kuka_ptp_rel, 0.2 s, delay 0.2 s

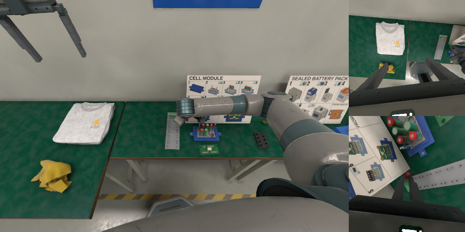R joints 59 36 -86 118 33 -94 43, 584 -177 894, 45 -15 -88, -52 76 -40, 16. L joints 120 38 -102 86 112 -98 47, 637 259 1300, 0 0 -100, 0 -100 0, 128. Torso joints 816. Base. Camera 129 -16 1533, 59 -13 -79, -22 -98 0

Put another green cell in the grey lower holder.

R: PTP_REL {A1 7.29, A2 -2.43, A3 -7.57, A4 -4.85, A5 12.20, A6 -0.51, A7 11.86}
R: GRIP(0.4)
L: PTP_REL {A1 0.00, A2 0.01, A3 0.00, A4 0.06, A5 -0.01, A6 0.02, A7 0.04}
